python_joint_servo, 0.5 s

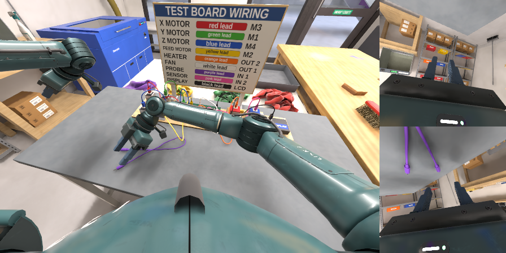R joints 67 -6 -80 69 110 -64 116, 343 236 73, -48 64 -61, -81 -59 1, 56. L joints 118 49 -127 90 62 -106 -59, 506 478 218, 2 82 -57, -100 2 -1, 28. Torso joints 417. Base. Head 0 47. Camera 108 0 465, 68 0 -73, 0 -100 0
right.servo_j([1.167, -0.105, -1.399, 1.196, 1.925, -1.123, 2.024])
right.gripper.move(0.056)
left.servo_j([2.058, 0.848, -2.210, 1.569, 1.080, -1.857, -1.026])
left.gripper.move(0.028)
torso.move(0.417)
base.move(0.000, 0.000, 0.000)
head.move(-0.001, 0.820)

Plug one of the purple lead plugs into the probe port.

right.servo_j([1.145, -0.103, -1.405, 1.206, 1.914, -1.092, 2.027])
right.gripper.move(0.028)
left.servo_j([2.072, 0.858, -2.214, 1.582, 1.070, -1.870, -1.033])
head.move(0.001, 0.820)
